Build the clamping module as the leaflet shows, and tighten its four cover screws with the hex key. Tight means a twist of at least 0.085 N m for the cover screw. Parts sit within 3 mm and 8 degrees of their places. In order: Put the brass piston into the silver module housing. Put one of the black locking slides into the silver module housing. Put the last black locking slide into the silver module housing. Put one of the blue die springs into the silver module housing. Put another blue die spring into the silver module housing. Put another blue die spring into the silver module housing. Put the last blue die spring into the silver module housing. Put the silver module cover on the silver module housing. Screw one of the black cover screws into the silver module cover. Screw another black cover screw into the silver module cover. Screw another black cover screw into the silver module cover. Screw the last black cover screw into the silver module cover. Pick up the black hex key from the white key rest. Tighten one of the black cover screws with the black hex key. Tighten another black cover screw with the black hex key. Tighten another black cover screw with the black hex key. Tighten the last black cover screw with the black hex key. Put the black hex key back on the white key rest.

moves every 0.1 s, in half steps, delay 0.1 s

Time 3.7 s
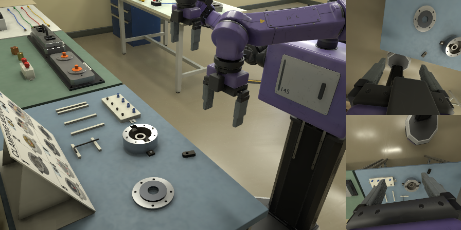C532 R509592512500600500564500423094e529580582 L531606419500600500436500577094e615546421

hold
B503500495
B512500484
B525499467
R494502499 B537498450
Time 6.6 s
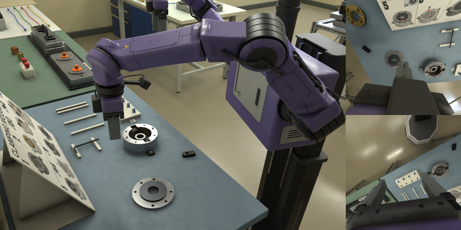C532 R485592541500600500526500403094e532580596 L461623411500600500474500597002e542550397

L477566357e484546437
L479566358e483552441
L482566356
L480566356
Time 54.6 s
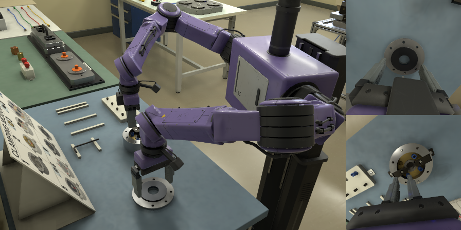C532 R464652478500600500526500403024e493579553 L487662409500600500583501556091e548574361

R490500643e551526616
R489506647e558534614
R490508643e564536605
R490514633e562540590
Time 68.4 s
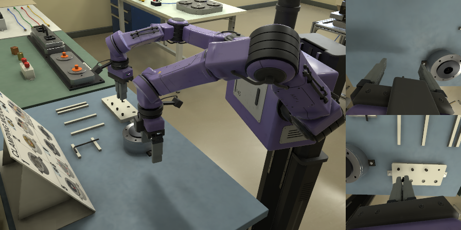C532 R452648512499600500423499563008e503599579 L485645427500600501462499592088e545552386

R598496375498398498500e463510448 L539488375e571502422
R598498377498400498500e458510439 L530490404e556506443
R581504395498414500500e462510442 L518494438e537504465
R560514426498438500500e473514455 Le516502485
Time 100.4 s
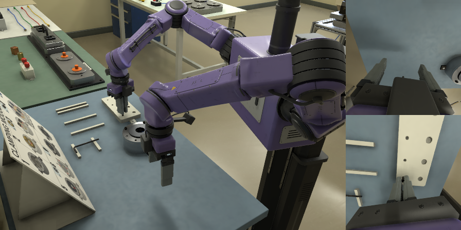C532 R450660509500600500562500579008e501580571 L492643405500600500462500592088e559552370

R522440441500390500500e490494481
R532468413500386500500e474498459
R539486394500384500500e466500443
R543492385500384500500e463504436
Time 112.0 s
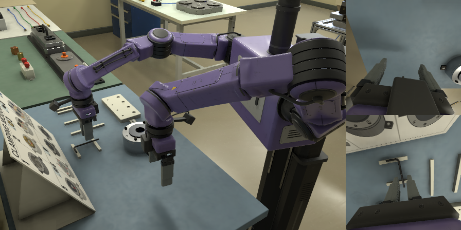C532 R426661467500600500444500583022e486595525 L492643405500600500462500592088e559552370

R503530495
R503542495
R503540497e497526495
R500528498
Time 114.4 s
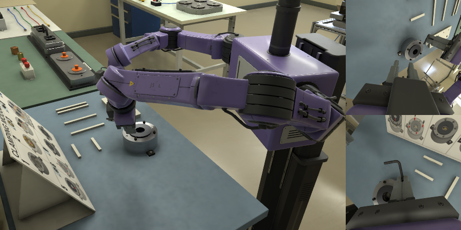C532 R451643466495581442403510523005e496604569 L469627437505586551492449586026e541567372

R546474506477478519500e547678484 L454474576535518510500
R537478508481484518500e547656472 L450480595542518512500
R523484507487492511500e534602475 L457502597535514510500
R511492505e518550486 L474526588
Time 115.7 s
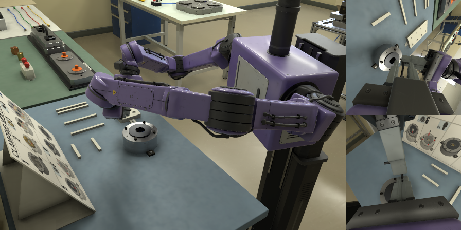C532 R460638467494571430401501510005e505637567 L459631462507571570506430571026e528580382

L500500500
hold
hold
hold
R502500500500500500517
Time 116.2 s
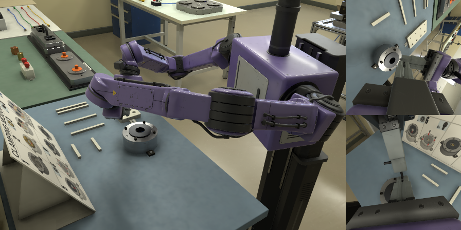C532 R460638467494572430401501510005e505636567 L459631462506571570506429570004e528580382

hold
hold
hold
R500496502
R502486517507506495500e493470515
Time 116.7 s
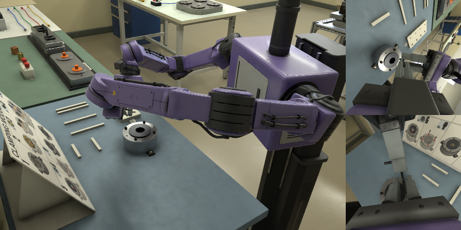C532 R460638467494572430401501510022e505636568 L459631462506571571506429570004e528580382

R497474538515514487500e485436529
R475470574531530472500e477394540
R445476604543542463500e474378533 L502500498496498499500
R411496621552554461500 L504502499489492493500
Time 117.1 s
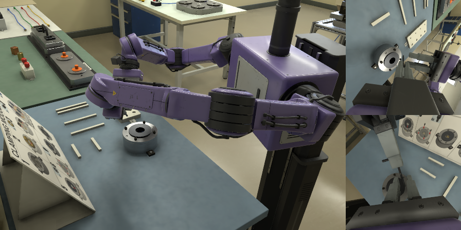C532 R459635472494577436402506517022e503628571 L459631462506571571506429570004e528580382

R390514625554558463500 L509504496477480484500
R378528622554560469500 L515506495459462474500
R374532621553560473500e459454446 L523508491440444466500
R376532619554560479500 L529510488428428465500
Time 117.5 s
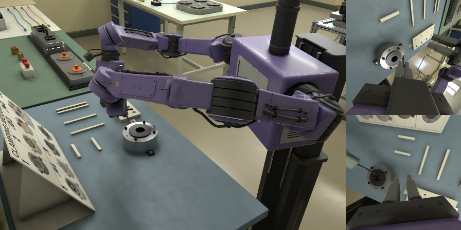C532 R440636494497594467417517554022e498613571 L461632462505580560490440580004e529575385

R384530613553558485500 L532510485423420468500
R405524591545548492500 L531506482423414476500
R430518566534536495500 L528504484429418486500
R461510536521520499500 L522502485442432495500e530456610
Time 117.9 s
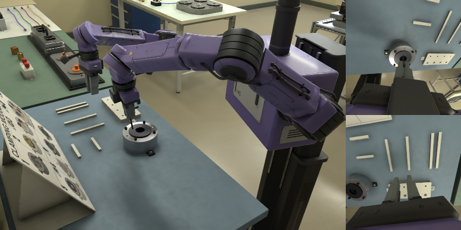C532 R423640511500600492438507578022e491606560 L465633460503596528450477583004e533558402

R482506514 L517500489459450499500e521476579
L510500494477472501500e511490541
hold
hold
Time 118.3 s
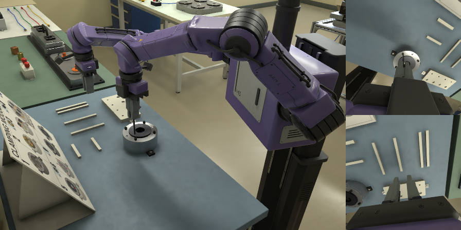C532 R418642515501600501445500583022e489604555 L468633458500600500424500565004e537552417

hold
R500500500
hold
L502504500500484498500
L502512500500462498500
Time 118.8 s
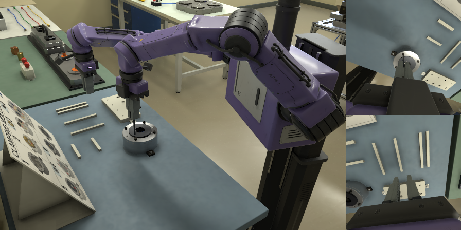C532 R418642515501600501445500583022e489604555 L468633458500600500423500564004e537552418

L502516502500454498500
L502516502
L502514500
L502516500
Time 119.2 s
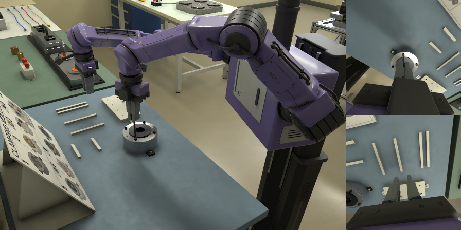C532 R418642515501600501445500583022e489604555 L469636458501600500412501547004e538552420

L500514498
hold
hold
hold
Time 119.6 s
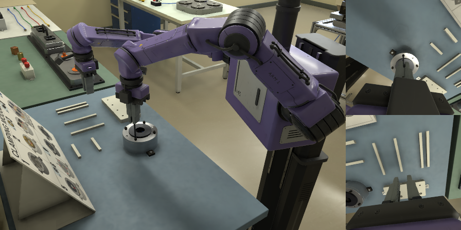C532 R418642515501600501445500583022e489604555 L469638458501600500412500547004e537553421

hold
L502500502502548500500
L502502502502596500500
L502502502502638500500e475524447
L500502502502650498500
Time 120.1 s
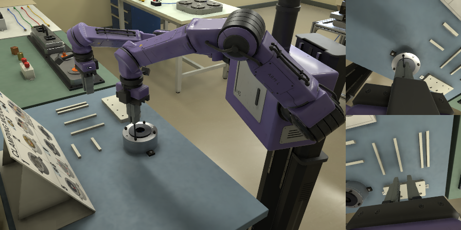C532 R418642515501600501445500583022e489604555 L469638458500600500423500564004e536553419

L500502502500652498500
L500502500500652498500e471538448
L502502500500652500500
L502502500502654500500
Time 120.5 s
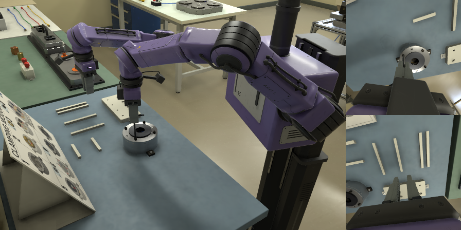C532 R418642515500600501445500583022e489604555 L469638459501600500488500599004e532558410

L502502500500654498500e475546455
L500502500500654498500
L500502500500652498500
L502502500500652500500e479552465
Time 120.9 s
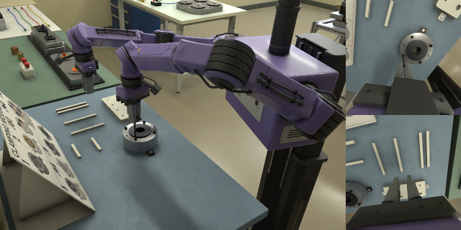C532 R418642515500600501445500583022e489604555 L469638459500600499576500564004e528565403

L502502500502652500500
L502502500500654500500
L500502498500652498500e483556474
L500502500500648500500
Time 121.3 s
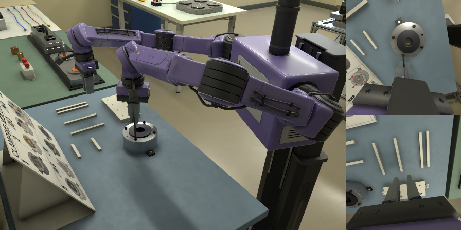C532 R418642515500600501445500583022e489604555 L469638459500600499598500483004e525573397

L500502498502620500500
L500502498502590500500
L500502498502564500500
L500502500500554500500e495524493
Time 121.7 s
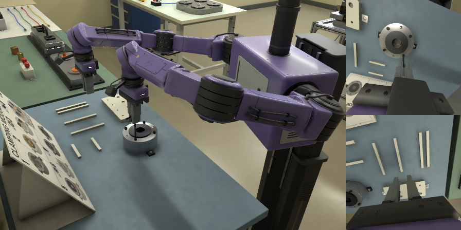C532 R418642515500600501445500583022e489604555 L469638459499600499565500424004e523580394

L500502500498550500500
L500502500500556500500
L500502500500582500500e493532494
L500502498500608500500
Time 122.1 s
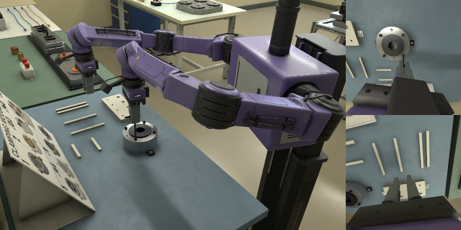C532 R418642515500600501445500583022e489604555 L469638459499600500538500407004e522584394

L500502500500606500500
L500502500500586500500e495534497
L500502500500564500500
L500502500500554500500
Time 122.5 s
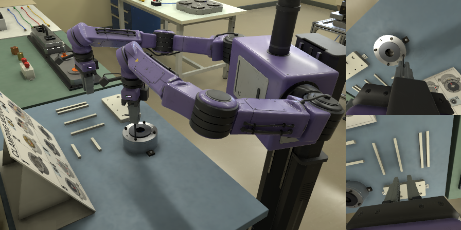C532 R418642515501600501445500583022e489604555 L469638458500600500479500402004e521589393

L500502500502550500500
L500502500500556500500
L500502500500582500500e496534501
L500500500500606500500
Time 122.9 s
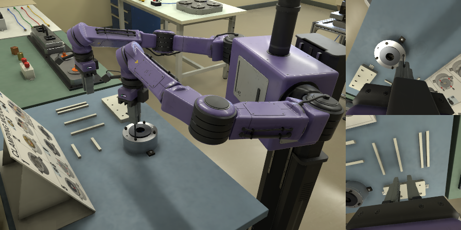C532 R418642515500600501445500583022e489604555 L469638458499600500450500414004e521592392

L500494500500590500500
L500488500502546500500
L500486500502470500500e500486502
L502490500500408500500e505466497
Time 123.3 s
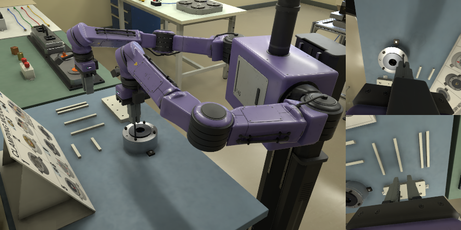C532 R418642515501600501445500583022e489604555 L469638458500600500415500447004e520597393

L502496500500366500500e507452497
L502498502500350500500
L500498502500346500500e509442504
L502498502500344500500
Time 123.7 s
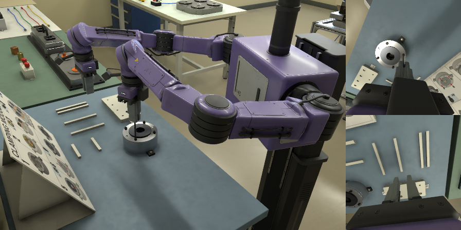C532 R418642515501600501445500583022e489604555 L469637458499600500461500408004e521590392

L500500500500344500500e510448510
L500500500500350500500
L500500500500378500500
L500498500500410500500
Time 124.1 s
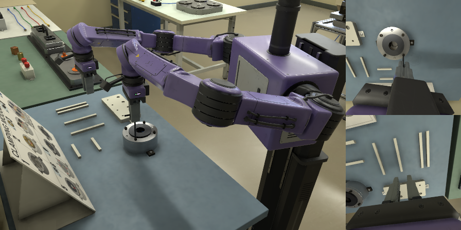C532 R418642515501600501445500583022e489604555 L469637459499600500547500412004e523581394

L500498500500436500500e506480508
L500498500500446500500
L500500500500448500500
L500500500500444500500
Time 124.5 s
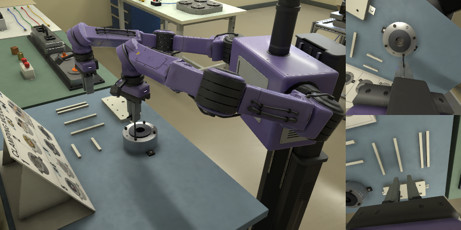C532 R418642515500600501445500583022e489604555 L469637459499600499582500442004e524576396

L500500500500416500500e508474512
L500500500500384500500
L500498500500360500500
L500500500500350500500e518452531
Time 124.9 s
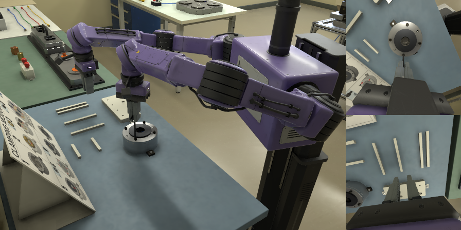C532 R418642515501600501445500583022e489604555 L469637459500600499596500474004e526572398

L500498500500346500500
L498498500500344500500e519460535
L498498500500344500500
L498498498500346500500
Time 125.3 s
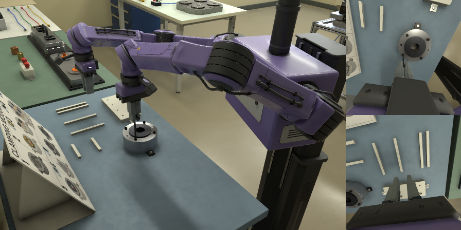C532 R418642515501600501445500583022e489604555 L469637459500600499576500565004e529564403

L498498498500346500500e525460543
L500498498500346500500
L500500498500346500500
L500500498500344500500e526470547
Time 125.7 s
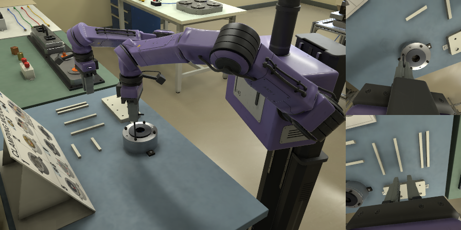C532 R418642515501600501445500583022e489604555 L469637459501600500498500600004e533557411

L500500498500344500500
L500500498500354500500
L500500498500396500500
L500502500500446502500
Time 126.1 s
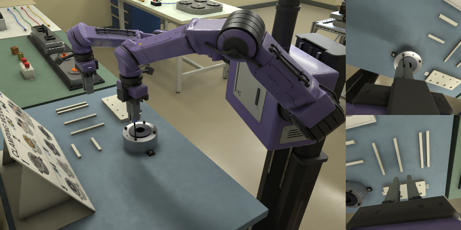C532 R418642515501600501445500583022e489604555 L469637458501600501421501562004e537553419

L502508500
L502514500
hold
hold
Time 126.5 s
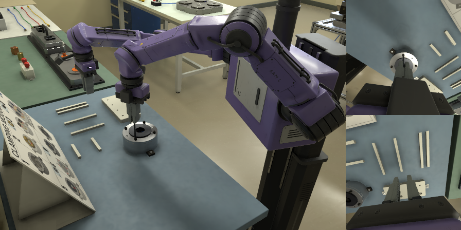C532 R418642515501600501445500583022e489604555 L469638458500600500409500541004e538552422

L500502500
hold
hold
L500502500500550498500
L500502502500600498500e479518458
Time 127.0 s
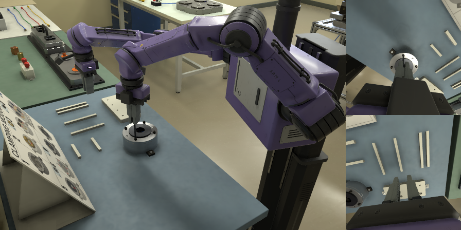C532 R418642515500600501445500583022e489604555 L469638458500600500409500541004e538552422

L500502502500640500500
L500502502502652498500
L500502500502654498500e472534442
L500502500502656498500
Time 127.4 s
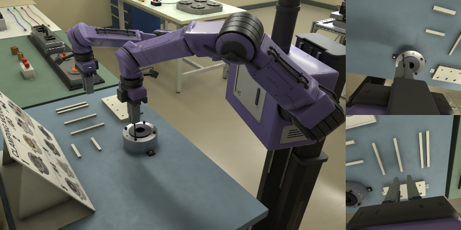C532 R418642515500600501445500583022e489604555 L469638458500600500452500588004e535555416

L500502502500656498500
L500502502500656500500e474542451
L500502502500656500500
L500502500502656500500
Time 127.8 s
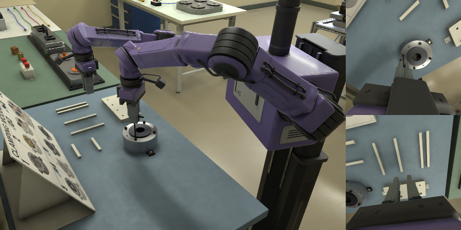C532 R418642515500600501445500583022e489604555 L469638459501600499537501593004e531561408

L500502500502656498500e479548458
L500502500502656498500
L502502500502656500500e480554463
L502502500502650500500
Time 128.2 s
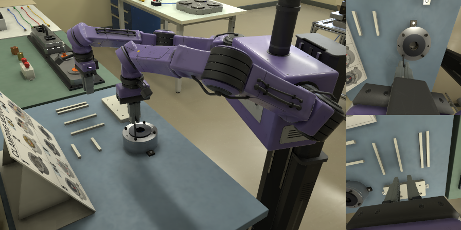C532 R418642515500600501445500583022e489604555 L469638459500600499592500540004e527568401

L502502500502622500500
L500502500500590500500e487536485
L500502500500566500500
L500502500500556500500
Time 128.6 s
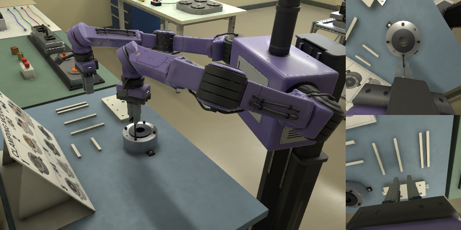C532 R418642515500600501445500583022e489604555 L469638459500600499592500462004e525575397

L500502500502552500500
L500502500502552498500
L500502500502552500500
L500502500500552500500
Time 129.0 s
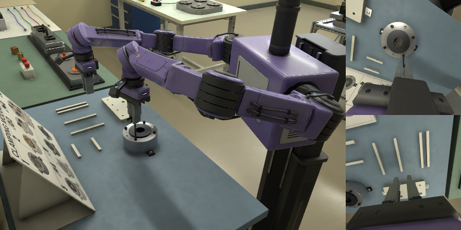C532 R418642515500600501445500583022e489604555 L469638459499600499573500432004e524578395

L500502500500552500500e496522491
L500502500500552500500
L500502500502552498500
L500502500502550498500
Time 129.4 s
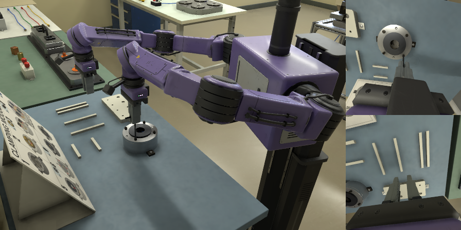C532 R418642515500600501445500583022e489604555 L469638459499600499549500413004e523581394

L500502500502550500500e496524491
L500502500500550500500
L500502500500552500500
L500502500500552500500
